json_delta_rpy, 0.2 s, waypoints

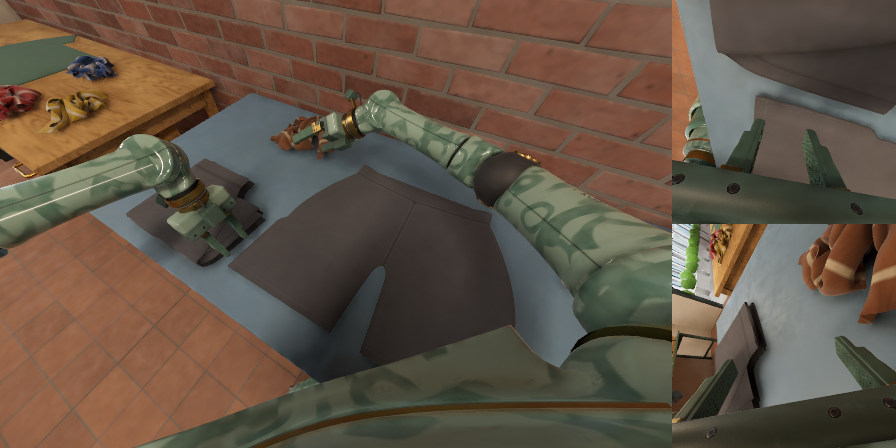R 704 -94 113, 42 72 -54, 38 -69 -62, 110. L 469 139 60, -26 -25 -93, 70 -71 0, 44. Base. Head -15 55. Camera 162 -18 498, 55 -15 -82, -26 -97 0

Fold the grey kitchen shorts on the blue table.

{"right": {"position": {"x": -12.1, "y": -37.8, "z": -16.6}, "rotation": {"roll": -16.7, "pitch": 0.3, "yaw": 9.4}}, "left": {"position": {"x": 0.0, "y": 0.0, "z": 0.2}}, "base": {"forward": 0.0, "left": 0.1, "turn_left": 0.0}}
